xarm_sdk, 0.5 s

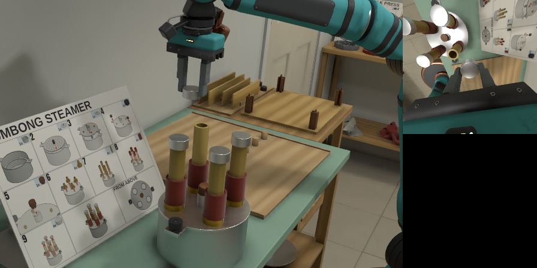R 546 469 1143, 0 0 -100, 100 3 0, 39. Camera -23 1442 1514, 45 -81 -39, -86 -51 7
arm.set_servo_cartesian([546.4, 468.6, 1142.9, 179.7, 0.1, 91.7])
arm.set_gripper_position(301)

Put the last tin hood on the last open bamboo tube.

arm.set_servo_cartesian([502.6, 492.9, 1118.2, 179.9, 0.2, 92.3])
arm.set_gripper_position(224)
